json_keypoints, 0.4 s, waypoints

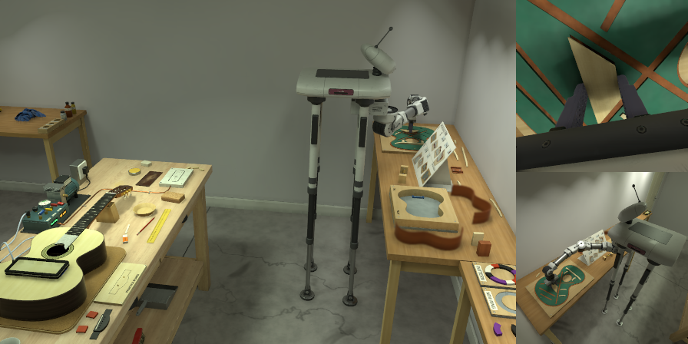R 481 632 47, 0 0 -100, 0 -100 0, 42. Base. Camera -17 -2748 1256, -16 89 -43, 99 17 -1
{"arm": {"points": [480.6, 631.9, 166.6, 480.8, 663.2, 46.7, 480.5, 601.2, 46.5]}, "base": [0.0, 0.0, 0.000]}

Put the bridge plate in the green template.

{"arm": {"points": [478.2, 631.5, 157.9, 479.4, 658.2, 38.0, 479.1, 605.9, 37.8]}, "base": [-0.1, -0.2, 0.000]}
